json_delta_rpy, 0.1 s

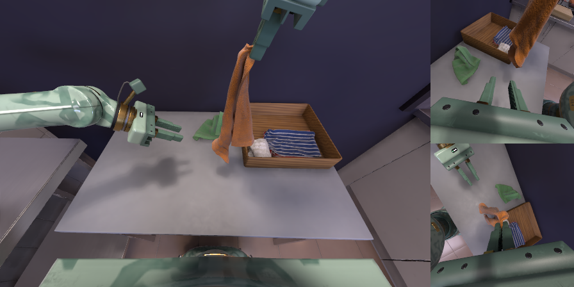R 423 -71 1247, 38 13 -92, 92 -20 35, 4. L 437 112 1023, 20 -76 -62, -96 -26 0, 28. Base. Head 0 52. Camera 152 0 1338, 62 0 -79, 0 -100 0

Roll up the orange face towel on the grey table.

{"right": {"grip": 0.01}}
